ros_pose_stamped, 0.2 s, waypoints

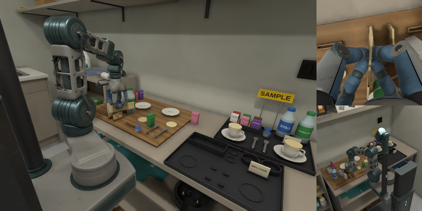R 377 260 960, 0 0 -100, 81 58 0, 6, tips 0 -11 157, 15 0 156, 0 14 156, -13 0 156. Base. Camera -156 -414 1319, 74 55 -39, 60 -80 3
pose: {position: {x: 0.3769, y: 0.2600, z: 0.9604}, orientation: {x: 0.456, y: 0.890, z: -0.002, w: 0.001}}
gripper: {position: 0.0060}
thumb: {thumb_x: 0.0000, thumb_y: -0.0110, thumb_z: 0.1567}
index: {index_x: 0.0149, index_y: 0.0000, index_z: 0.1564}
middle: {middle_x: 0.0000, middle_y: 0.0140, middle_z: 0.1562}
ring: {ring_x: -0.0127, ring_y: 0.0000, ring_z: 0.1562}
base: {forward: 0.0000, left: 0.0000, turn_left: 0.000}

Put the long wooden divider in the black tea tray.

pose: {position: {x: 0.3755, y: 0.2514, z: 0.9782}, orientation: {x: 0.453, y: 0.891, z: -0.002, w: 0.001}}
gripper: {position: 0.0000}
thumb: {thumb_x: 0.0000, thumb_y: -0.0049, thumb_z: 0.1535}
index: {index_x: 0.0045, index_y: 0.0000, index_z: 0.1510}
middle: {middle_x: 0.0000, middle_y: 0.0055, middle_z: 0.1519}
ring: {ring_x: -0.0054, ring_y: 0.0000, ring_z: 0.1524}
base: {forward: 0.0002, left: 0.0000, turn_left: -0.001}
